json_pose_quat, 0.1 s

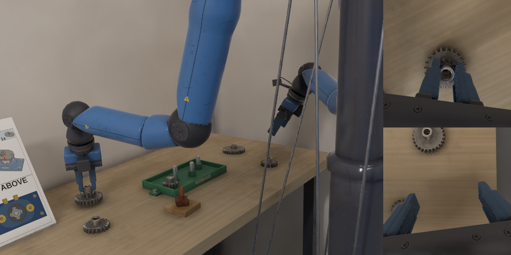R 432 -295 984, 48 18 -86, 42 -91 5, 94. L 494 390 933, 27 -11 -96, -36 -93 0, 24. Base. Camera -616 767 1375, 81 -54 -25, -56 -82 -5
{"right": {"position": [0.432, -0.295, 0.984], "rotation": [0.035, -0.940, -0.213, -0.266], "gripper": 0.094}, "left": {"position": [0.494, 0.390, 0.933], "rotation": [0.029, 0.972, -0.180, 0.146], "gripper": 0.024}, "base": [0.000, 0.000, 0.000]}

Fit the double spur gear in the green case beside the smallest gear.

{"right": {"position": [0.431, -0.296, 0.984], "rotation": [0.035, -0.939, -0.213, -0.266]}, "left": {"position": [0.492, 0.376, 0.963], "rotation": [0.028, 0.970, -0.193, 0.148], "gripper": 0.000}}
